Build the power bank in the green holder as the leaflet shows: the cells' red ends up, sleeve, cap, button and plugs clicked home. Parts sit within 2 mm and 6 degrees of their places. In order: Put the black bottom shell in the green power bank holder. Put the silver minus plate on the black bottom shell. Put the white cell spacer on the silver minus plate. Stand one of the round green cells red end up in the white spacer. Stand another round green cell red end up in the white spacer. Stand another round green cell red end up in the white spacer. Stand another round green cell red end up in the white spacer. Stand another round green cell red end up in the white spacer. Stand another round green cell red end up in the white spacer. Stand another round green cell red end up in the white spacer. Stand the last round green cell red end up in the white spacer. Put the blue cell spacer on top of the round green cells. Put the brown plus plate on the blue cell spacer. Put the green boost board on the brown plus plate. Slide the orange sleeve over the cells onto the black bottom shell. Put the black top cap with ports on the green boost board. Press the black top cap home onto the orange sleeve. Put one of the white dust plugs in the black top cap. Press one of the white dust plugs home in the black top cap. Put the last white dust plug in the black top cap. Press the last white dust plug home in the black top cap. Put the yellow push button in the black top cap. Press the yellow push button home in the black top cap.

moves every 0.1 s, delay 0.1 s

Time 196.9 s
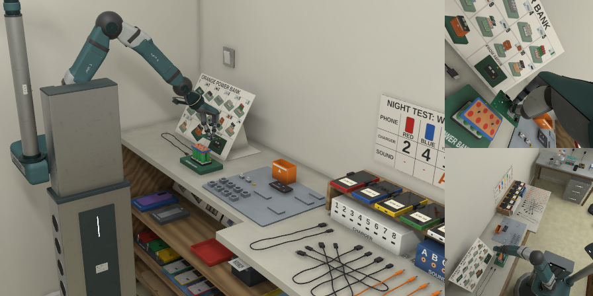C523 R488706794512598483582500557000t514538625i516555626m506545565e400593762

hold
hold
hold
hold
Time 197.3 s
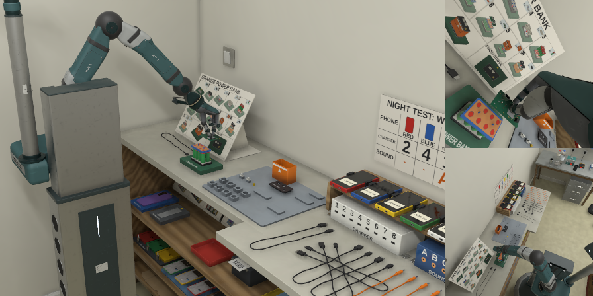C523 R488706794512598483582500557000t514538625i516555626m506545565e400593762

R489503497501501500500
R479508495502502500500
R479513495502502500500
R486516496502502501500
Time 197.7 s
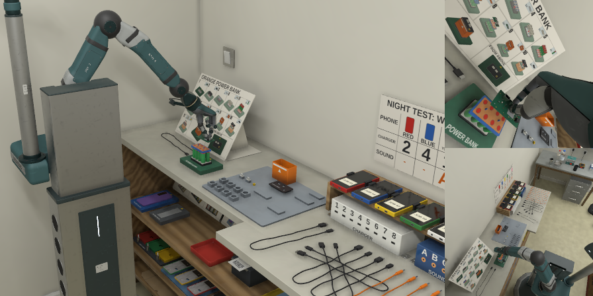C523 R484707793512598484583499556000t514538625i516555626m506545565e398592761

R494512498
R498504500
hold
hold
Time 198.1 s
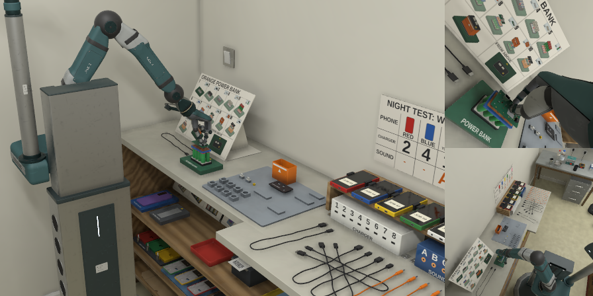C523 R480712792511598485584499555000t514538625i516555626m506545565e399592762

R500502500500499499500
R500505501
R500507501500499499500
R500506500
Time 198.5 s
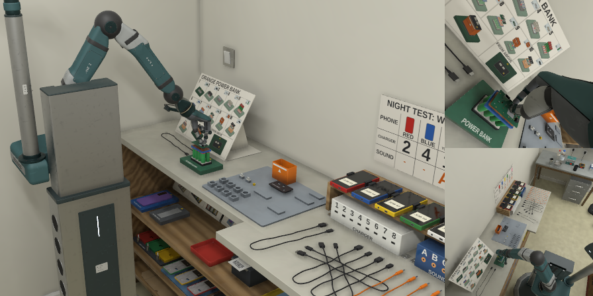C523 R480713792512598485583498555000t514538625i516555626m506545565e400593762

R500504500
hold
Rt503507498
hold
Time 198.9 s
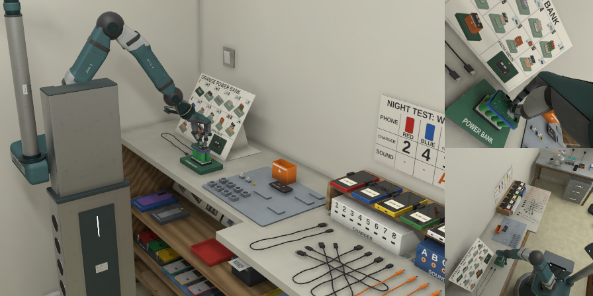C523 R480715792512598485583498556000t514538625i516555626m506545565e401593762

Rt502505498i501495498
Rt500502499i500498499
Rt499499500i500501500
Rt499497500i499503500
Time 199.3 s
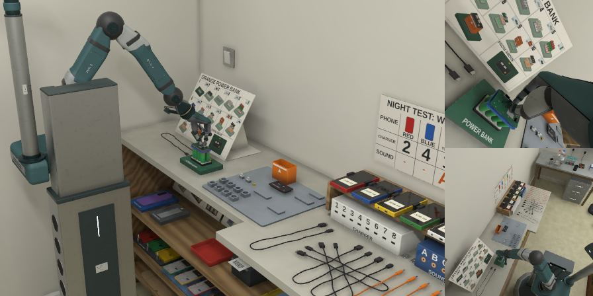C523 R480715792512598485583498556000t515537624i517556626m506545565e401593762

Rt500495500i500505500
Rt500495500i499507500m500500502
Rt500497500i499504500m500499507
hold
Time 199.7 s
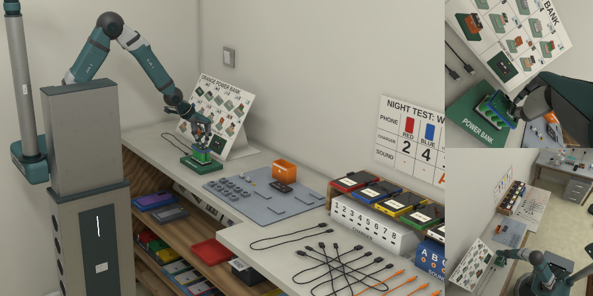C523 R480715792512598485583498556004t514533625i516559626m506545565e401593762

R500499500t501501500m500501504
R500493500i500499500m500500502
R500487500m500500502
R499484500
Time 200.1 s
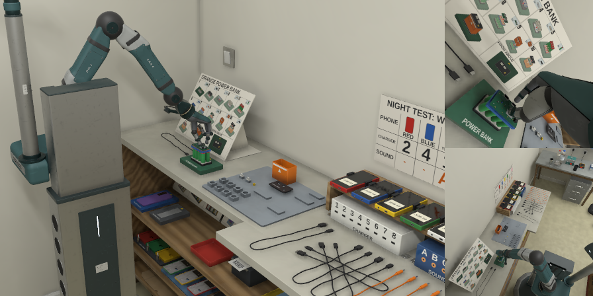C523 R480713792512598485583498556006t515532625i515562626m506545571e400593762

R500484500m500500502
R500485500
R500486500
R500491500
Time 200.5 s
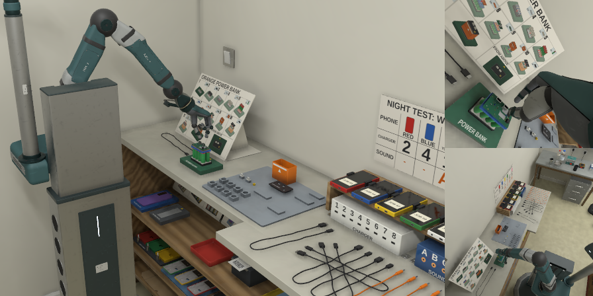C523 R480707792512598485583498556005t515532625i515561626m506544574e395590760

hold
hold
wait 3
Rt500495501i500507501m499499504
Rt500482502i500521502m499504522
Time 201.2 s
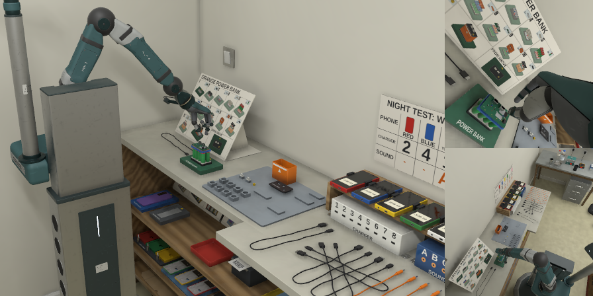C523 R480704792512598485583498556005t515532625i515561626m506544574e394589760

Rt500467501i503531501m497528544
Rt500464498i503533498m497552544
Rt500472496i505525496m498552527
Ri504514497m501534509
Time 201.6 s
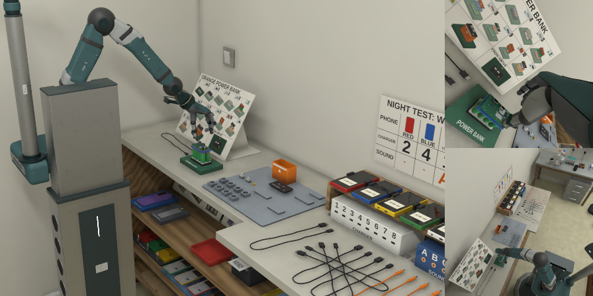C523 R480704792512598485583498556061t515503626i517592627m503568618e394589760

Rm501518500
hold
hold
hold
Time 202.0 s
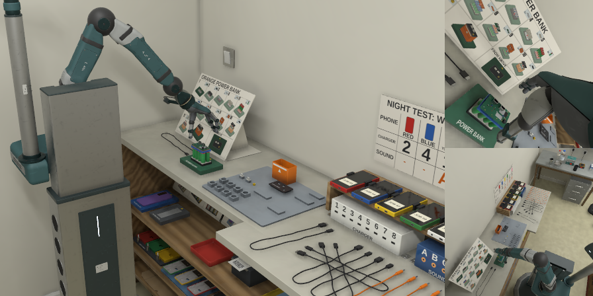C523 R480704792512598485583498556096t515489623i521606624m504605626e394589760

hold
hold
R500493500t500515501i500491501m500490500
R500487500t500517501i500488501m500488500
R499486499t500515501i500486500m500488500
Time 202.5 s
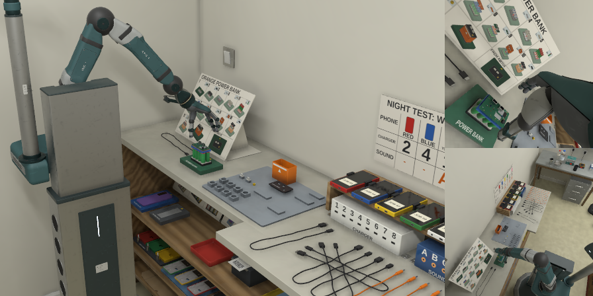C523 R480702792512598485583498556090t515496624i521600625m504601625e393589760

R499488499i500488500m500488500
R500492500t500503500i500494500m500492500
Rt500508500m500499500
Rt500505500i500496500m500496500
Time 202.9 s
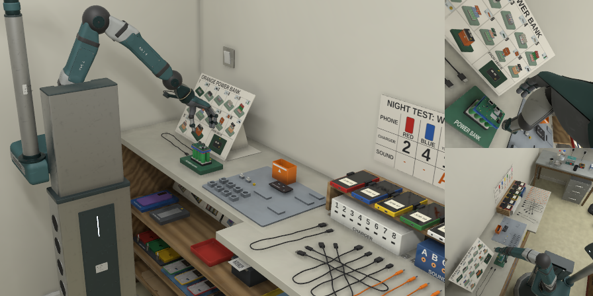C523 R480698792512598485583498556066t515506624i521587625m504588625e390588758

Rt500504500m500498500
Rt501509500i500492500m500494500
Rt500502500i500499500m500499500
Rt500498500m500498500 B494500500
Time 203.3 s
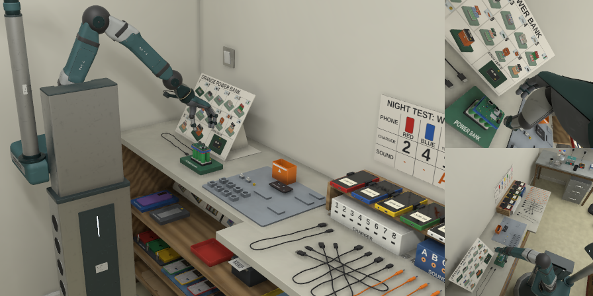C523 R480698792512598485583498556053t515515624i521581625m504584625e390588758

Ri500502500 B484500500
B473500500
B462500500
B453500500
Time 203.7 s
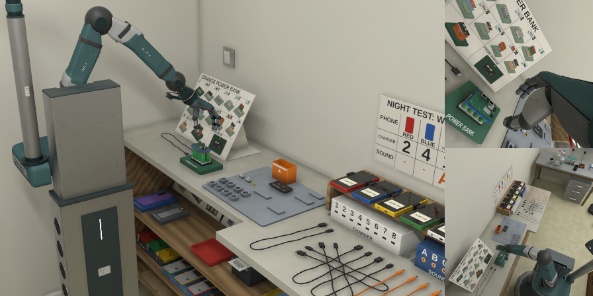C523 R484698785512598485583498556057t515511624i521583625m504583625e393588753

B445500500
B440500500
B435500500
B434500500
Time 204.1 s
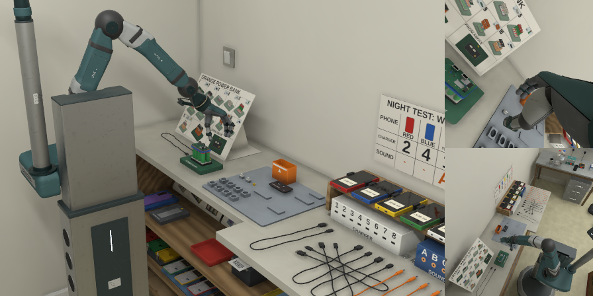C523 R496698768512598485583498556057t515511624i521583625m504583625e406588734

B434500500
B436500500
B440500500
B447500500
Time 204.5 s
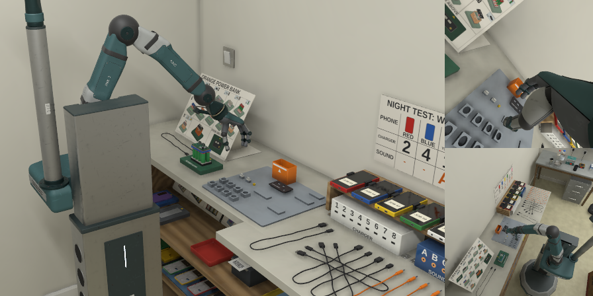C523 R513698742512598485583498556057t515511624i521583625m504583625e422588711

B456500500
B465500500
B476500500
B487500500
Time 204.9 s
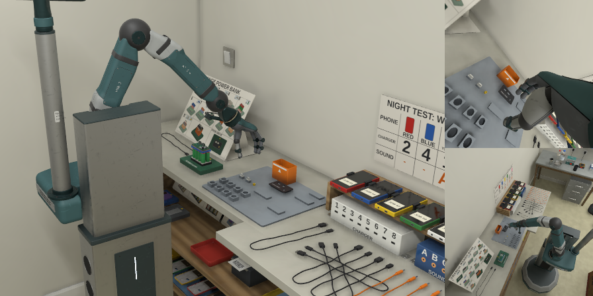C523 R523698727512598485583498556057t515511624i521583625m504583625e432588694

hold
hold
R500500500
hold
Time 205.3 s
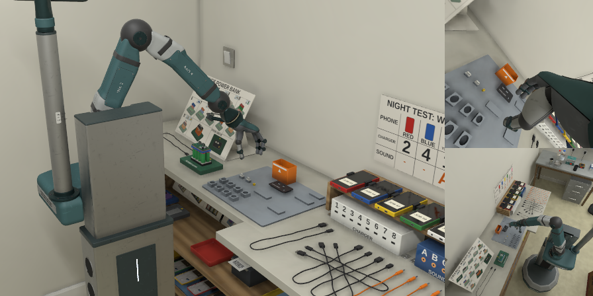C523 R524698725512598485583498556057t515511624i521583625m504583625e434588691

hold
hold
R511504510
R523509521501499501500
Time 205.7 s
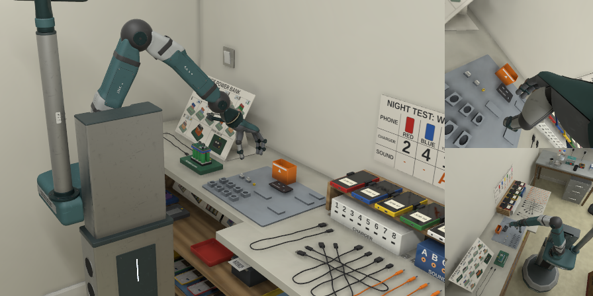C523 R525698725512598485583498556057t515511624i521583625m504583625e434588691

R532514530500498501500
R536515535501498501500
R538516536501498501500
R539516537501498501500
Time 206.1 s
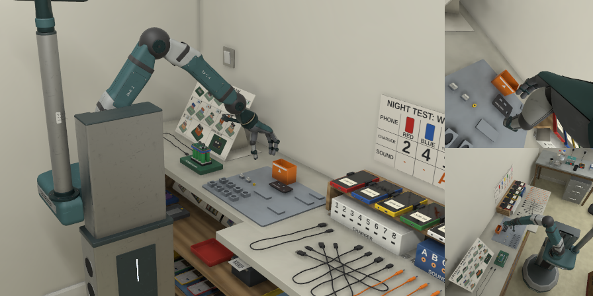C523 R539704738510599487582499558057t515511624i521583625m504583625e447595698

R540516538501498501500
R538516536
R528518528501499500500
R518518519
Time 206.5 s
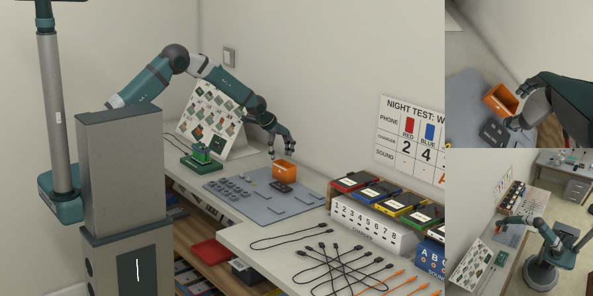C523 R555711754508599487580501560057t515511624i521583625m504583625e461610707

R509511509501500499500
hold
hold
hold
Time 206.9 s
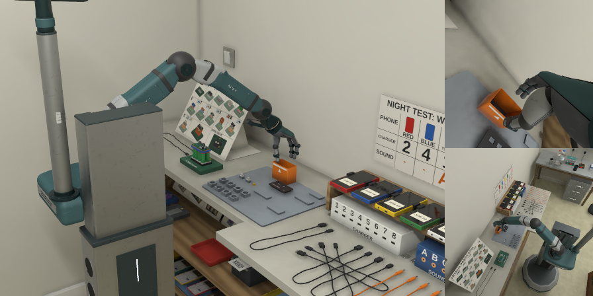C523 R559715757509599488580500560057t515511624i521583625m504583625e466616710

R500506500
R500511499
R500512499
R500511500
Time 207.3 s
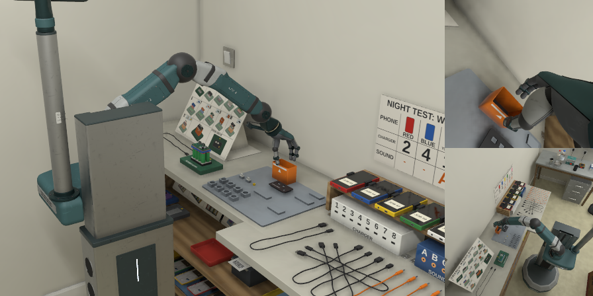C523 R559718757509599488580500560057t515511624i521583625m504583625e466617710

R499510500
R500508500
R500505500
hold
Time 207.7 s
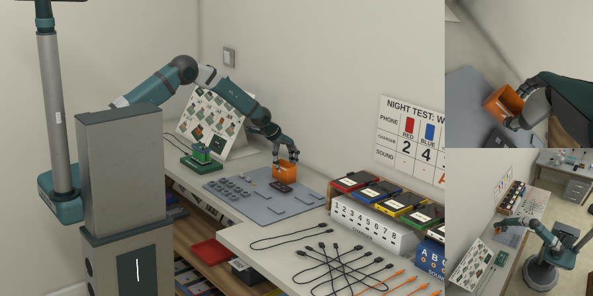C523 R559722757509599488580500560057t515511624i521583625m504583625e468619711

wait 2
Rt500505500i500495500m500495500
hold
Rt500505500i500495500m500495500
Rt500504500i500495500m500495500
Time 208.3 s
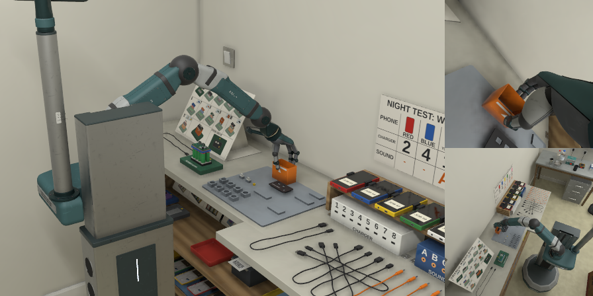C523 R559723757509599488580500560051t515514624i521579625m504580625e468620711

Rt500504500i500495500m500495500
Rt500499500i500499500m500495500
Rt500505500i500497500m500499500
Rt501512498i500494499m500498499
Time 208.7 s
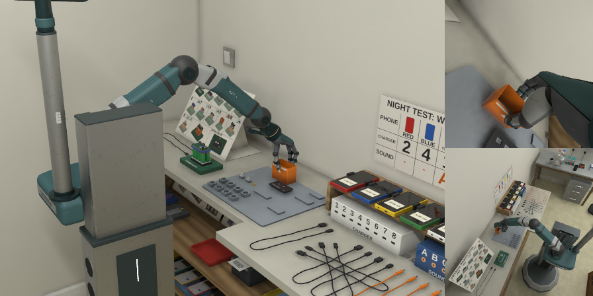C523 R559722757509599488580500560045t515516625i521576626m504576626e468620711

Rt501518497i500491498m500497498
Rt501516497
Rt501516497i499488498m500493499
hold
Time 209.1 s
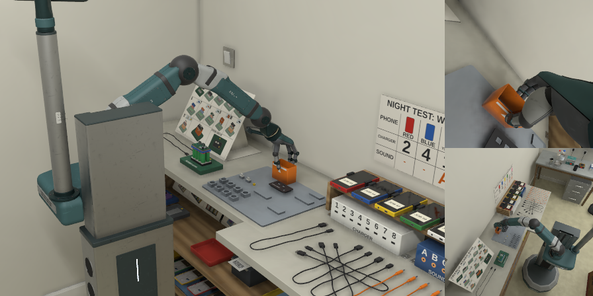C523 R559723757509599488580500560043t515518624i521576625m504576625e468620711

hold
R497491498
R491481495
R478476488
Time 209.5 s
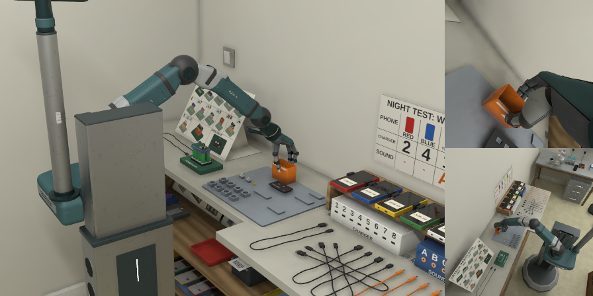C523 R558721757509599488580500560043t515517624i521575625m504575625e467619711

R466475481500501500500
R460474477
R458473477
R458473477
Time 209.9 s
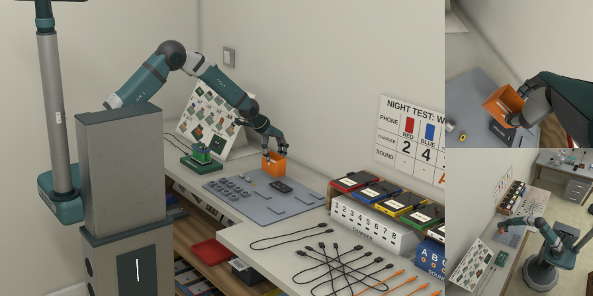C523 R546711750510599489580499559043t515517624i521575625m504575625e457604705

R458474476
R458474476500501501500
R460475477
R466479480
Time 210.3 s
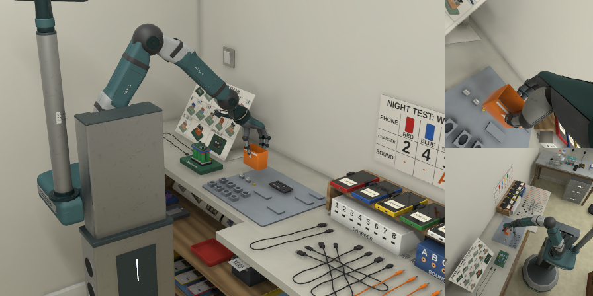C523 R528699740510599489581499559043t515517624i521575625m504575625e439591697

R475484485
R487491492
R496497497
R500500499500500501500
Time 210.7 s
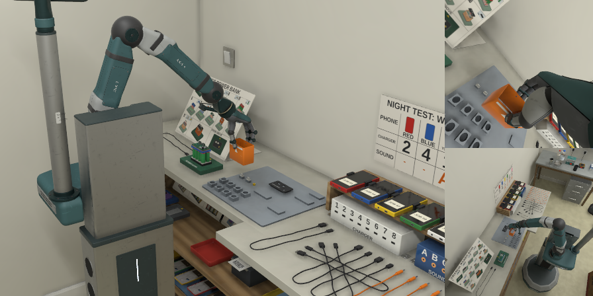C523 R516692733510599488581499558043t515517624i521575625m504575625e427585691

Rt500516497i500489498
R500500500
B506500500
B517500500
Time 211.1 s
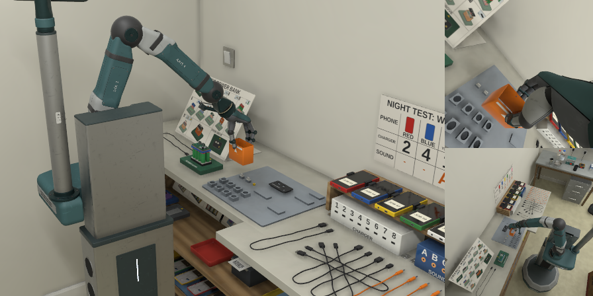C523 R516692733509599488581500558043t515517624i521575625m504575625e427585691

B530500500
B541500501
B550500501
B558500501
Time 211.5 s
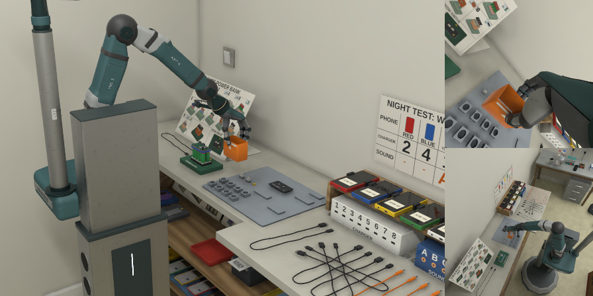C523 R510692743509599488581500558043t515517624i521575625m504575626e421585701

B563500501
B565500501
R500500500500500500500 B564500501
B562500501
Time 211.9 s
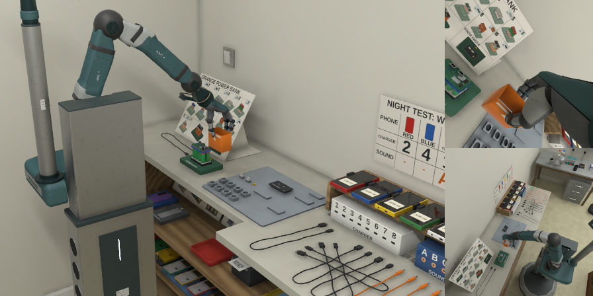C523 R495692765509599488581500558043t515517624i521575625m504575626e406585723

B556500500
B549500500
B539500501
B528500501
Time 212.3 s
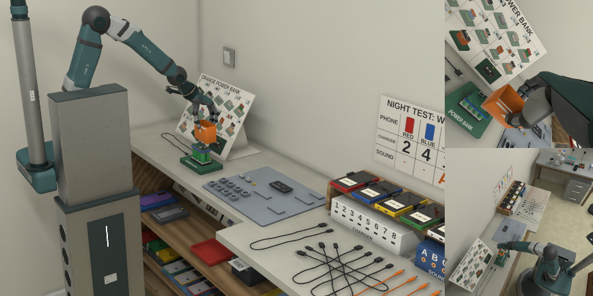C523 R481692786509599488581500559043t515517624i521575625m504575626e393585743

B516500500
hold
hold
hold
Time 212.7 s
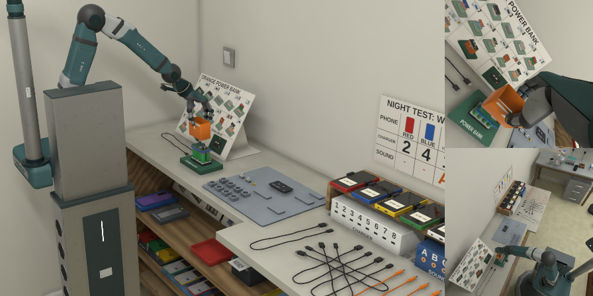C523 R477692793509599488581500559043t515517624i521575625m504575626e388585750

hold
hold
hold
R502506499
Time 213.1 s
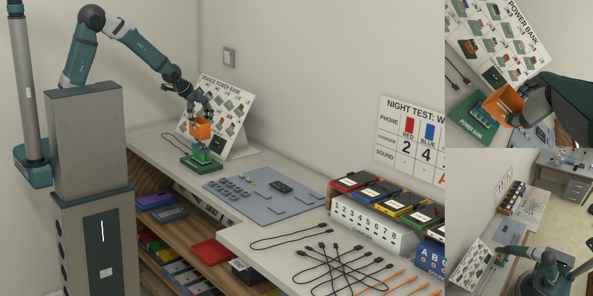C523 R477692793509599488581500559043t515517624i521575625m504575626e388585750

R502512498499499499500
R502515498
R501513499
R500507499
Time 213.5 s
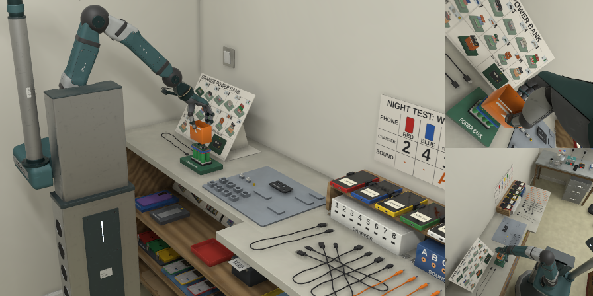C523 R478696792510599487580500559043t515517624i521575625m504575626e391586751

R500502500
hold
hold
R500504500
R500508500500501501500
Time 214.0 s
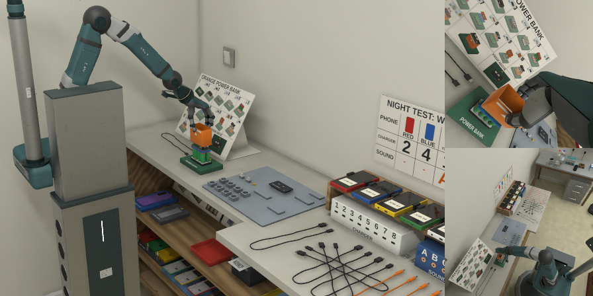C523 R478698792510599487581499559043t515517624i521575625m504575626e392587751

R500510500
R500510500501501501500
R500509500
R500508499
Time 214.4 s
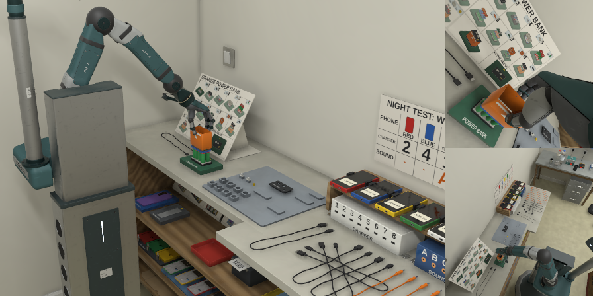C523 R478702792509599488581500559043t515517624i521575625m504575626e395588753

R500505499500500500500
hold
hold
hold
R500505500
